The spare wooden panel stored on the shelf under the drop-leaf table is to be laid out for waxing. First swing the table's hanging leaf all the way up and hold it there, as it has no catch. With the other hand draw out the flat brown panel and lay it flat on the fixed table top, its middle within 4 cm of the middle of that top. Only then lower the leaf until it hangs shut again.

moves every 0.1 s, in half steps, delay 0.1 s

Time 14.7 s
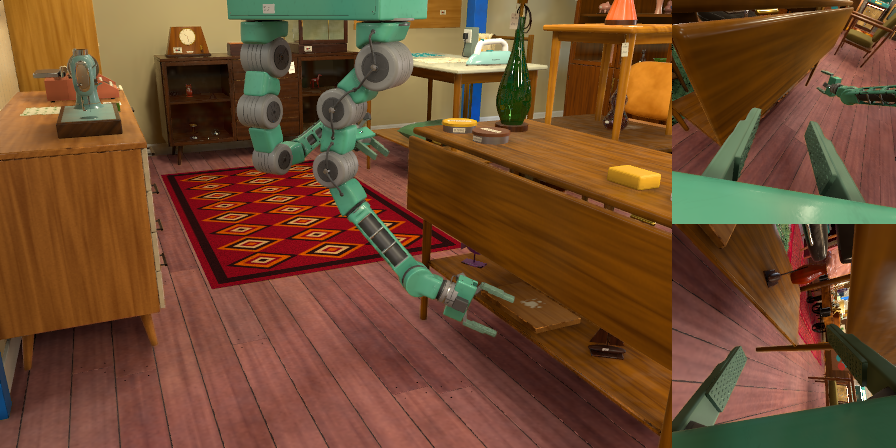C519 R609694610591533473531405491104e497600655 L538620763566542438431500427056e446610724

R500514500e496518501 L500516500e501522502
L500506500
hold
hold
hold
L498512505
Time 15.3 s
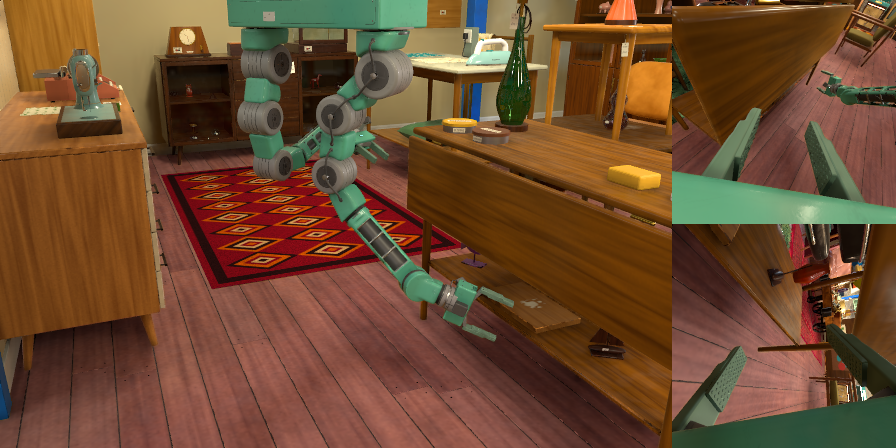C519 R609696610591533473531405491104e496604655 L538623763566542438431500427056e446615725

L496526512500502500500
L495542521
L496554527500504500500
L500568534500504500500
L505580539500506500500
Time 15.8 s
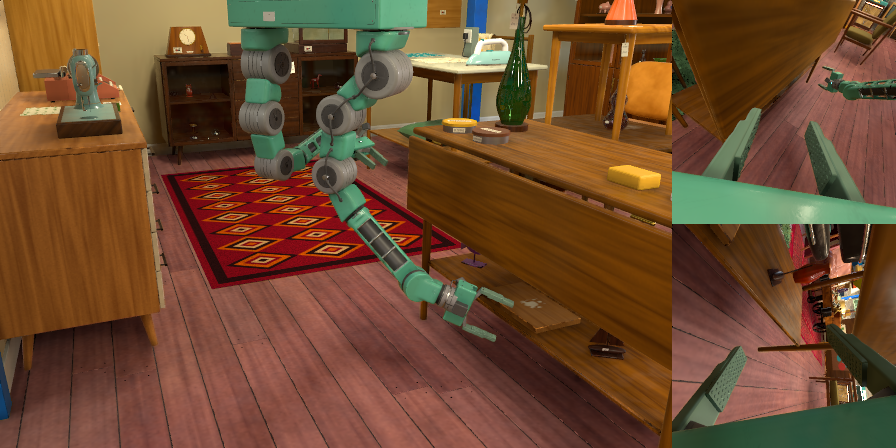C519 R609697610591533473531405491104e496604655 L537630767565542437430500428056e447615727

L516584541500506500500
L525584542501506502500
L538578537503510501500
L551570532503512501500
L568554525502512499500
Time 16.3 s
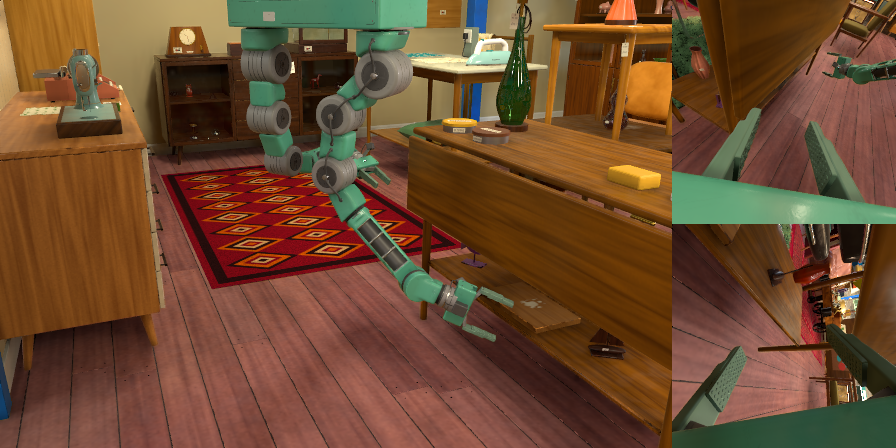C519 R608697610591533473531405491104e496604655 L542651777560542432425500433056e455614739

L578540519500512500500
L576532507503510501500
L567530495503506501500
L548528479
L533522468
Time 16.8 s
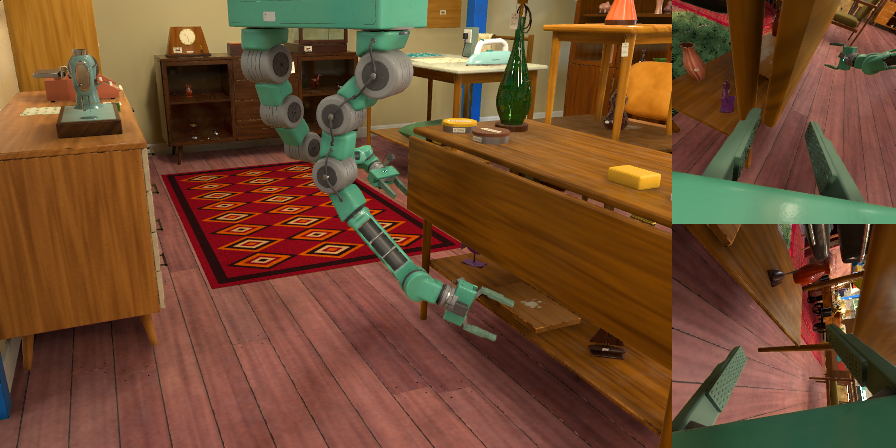C519 R609697610591533473531405491104e496604655 L559661780553542427419500441056e470606755

L517518467
L512510476
L506506489
hold
hold
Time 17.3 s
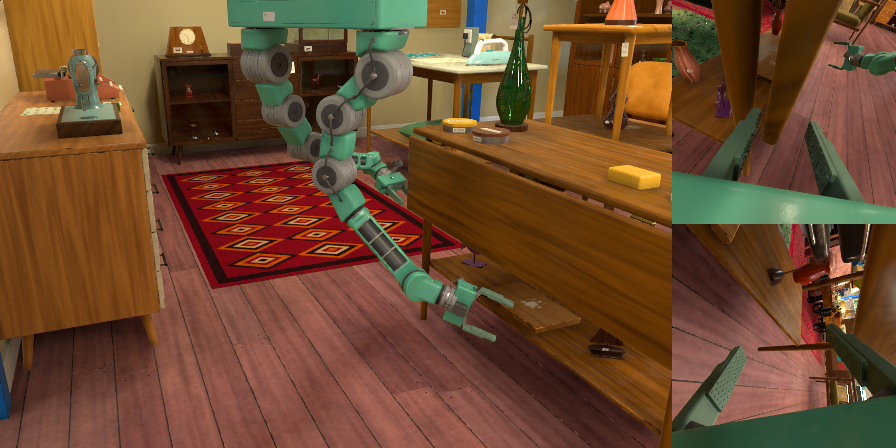C519 R609697610591533473531405491104e496604655 L564665774553542427419500441056e472607753

hold
L490500491494498502500
L479500485491494506500
L469498476486492508500
L464498469480492510500
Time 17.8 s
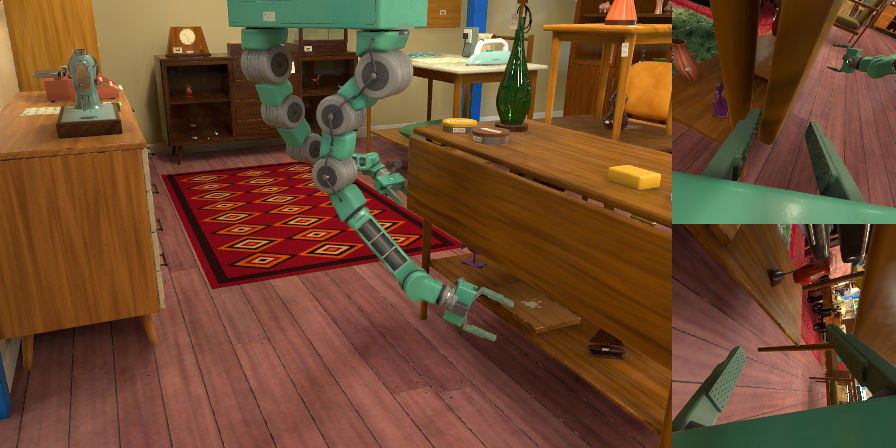C519 R609697610591533473531405491104e496604655 L562665773555541427421496439056e468609750

L455494462472490511500
L450488459468486511500
L446482461465486509500
L445478464462488508500
L448474467461488505500
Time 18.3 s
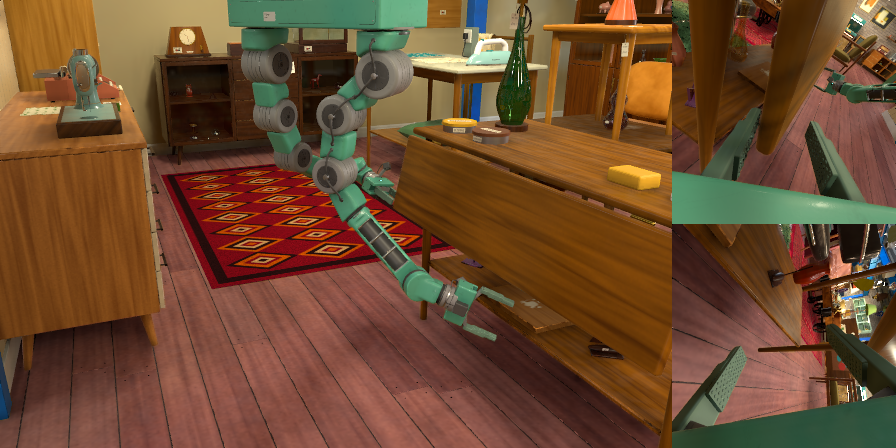C519 R609697610591533473531405491104e496604655 L552662766559529425428476434057e460614742

L452472470462486502500
L453468473461484500500
L453464473462484502500
L454464475462484502500
L454462477464484501500
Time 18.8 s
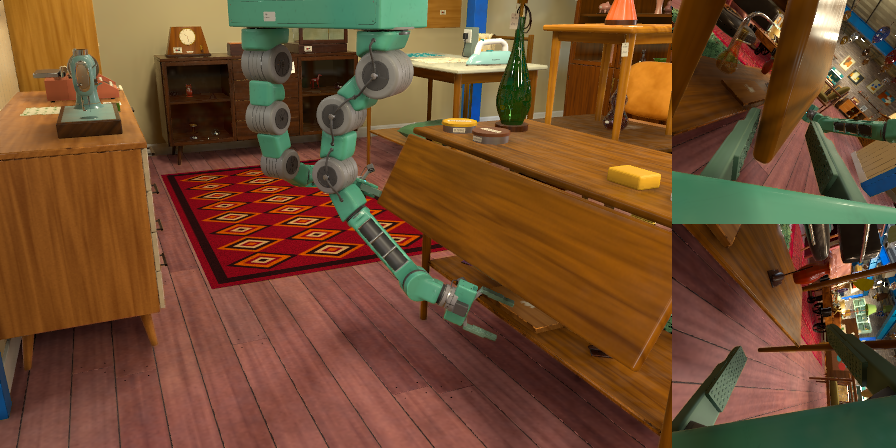C519 R609697610591533473531405491104e496604655 L540653760570505429439452437057e448617728

L455460479464482501500
L457456478465482503500
L455452479464482506500
L455448479462482508500
L458444480463484510500
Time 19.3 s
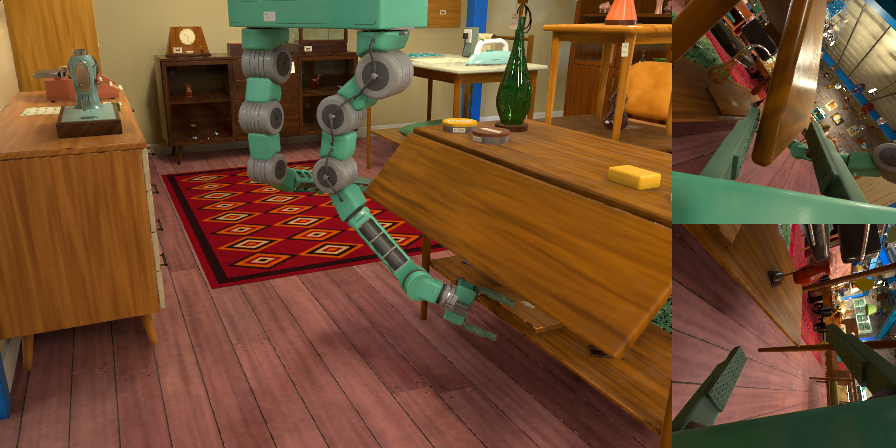C519 R609697610591533473531405491104e496604655 L530642757581488442450433445058e439616711

L460440481463486510500
L464436484462488513500
L469432486463490516500
L472430488464490518500
L477428490464492518500
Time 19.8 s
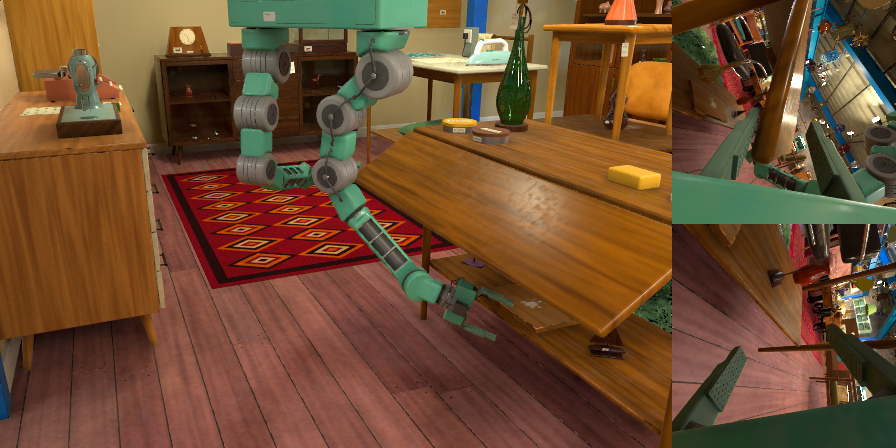C519 R609697610591533473531405491104e496604655 L522628755588483455464415461058e436612697

L480426493465492520500
L483422496468494523500
L489422498471494524500
L493420498472494526500
L498426501476496527500
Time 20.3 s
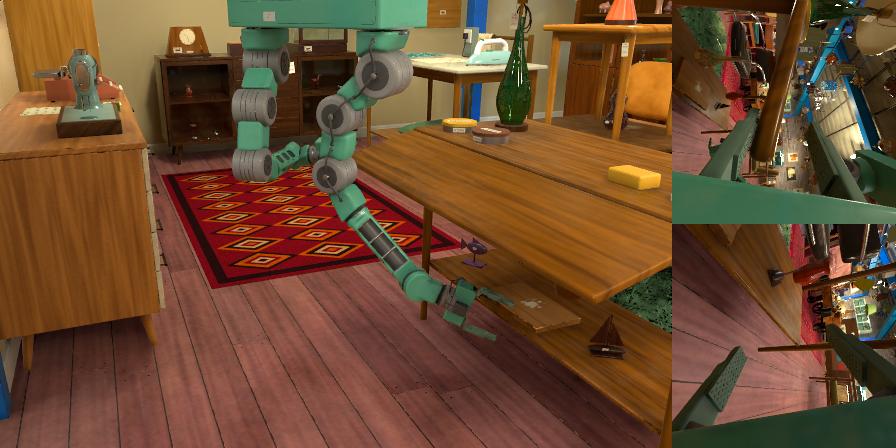C519 R609697610591533473531405491104e496604655 L517609754593490466485402487058e435604683

L501436502481498523500
L503450503487498516500
L503460503492498512500
L503476503
hold
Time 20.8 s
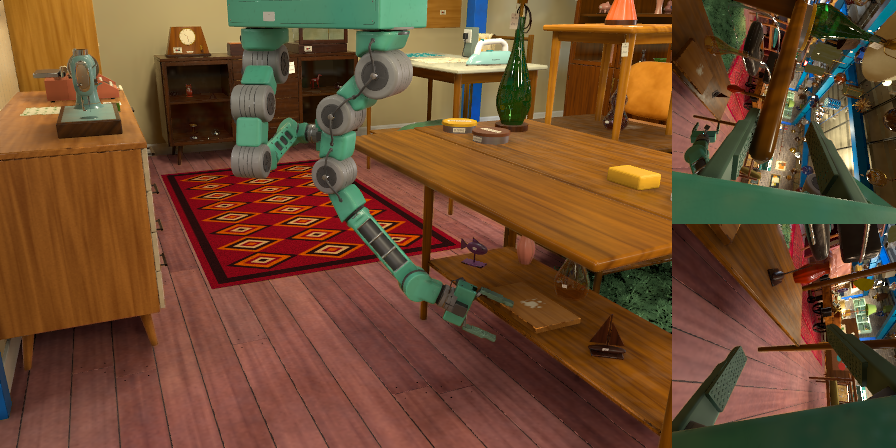C519 R608697610591533473531405491104e496604655 L517597754595501468501400500058e435602682

L503494501
hold
R501502504 L503496501499500503461
R502504516500496500500
R500506532501492502500 L500498500499500503500
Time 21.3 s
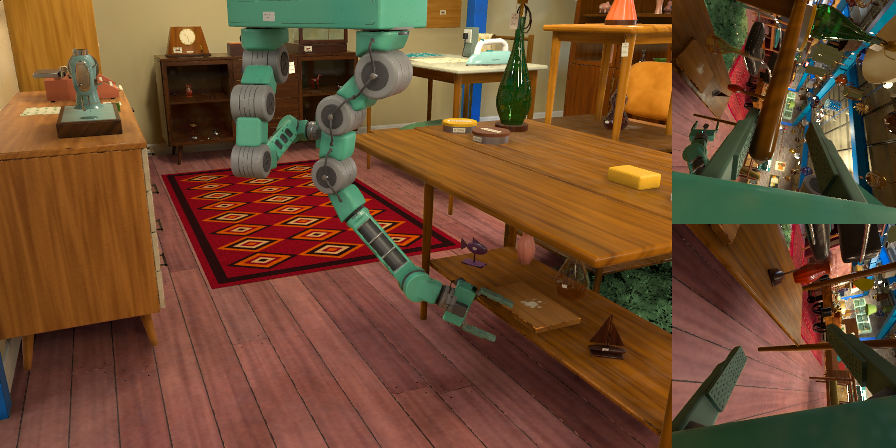C519 R608697610591533473531405491104e496604655 L517597754595501468502400501058e435602682

R498510555500486504500 L500498500499500503500
R498514572500480504500 L500498500498500505500
R498520593500474506500
R501524607500468506500 L496498501498500507500
R507528616501464508500
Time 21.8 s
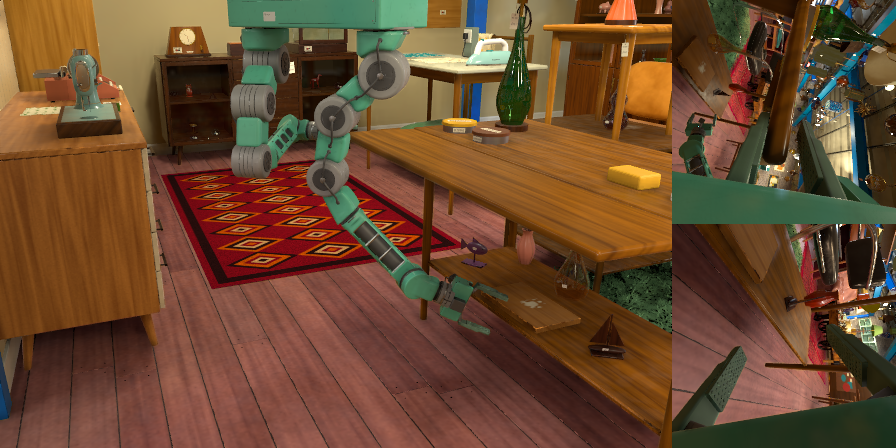C519 R608701629593537491537407497104e491604644 L517598753595503468504400502026e435602682

R512532618501464508500
R519534615502464510500 L499496503499500503500
R525542608501464513500
R539550594500470515500 L499496503501500502496
R552558578497478519500
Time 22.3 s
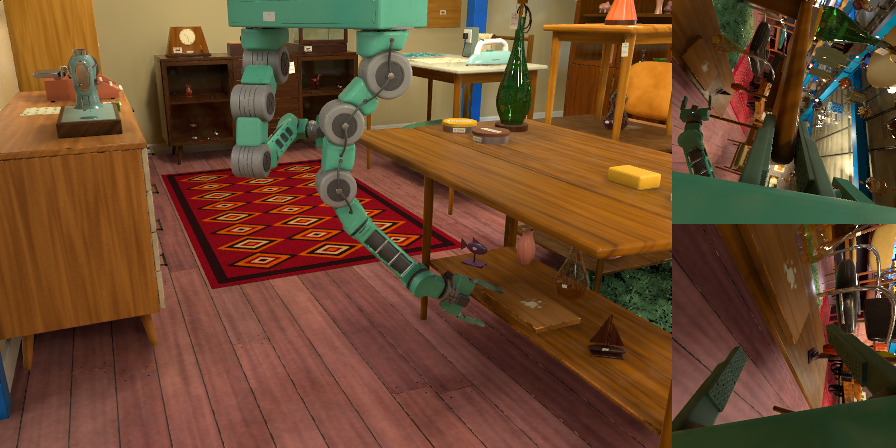C519 R614711656587546518545411509104e500609633 L517598753595504468505400502022e435602683

R558556561497486519500
R557550546496492517500
R547542533497496514500
R541532527496496512500
R527526520497498510500
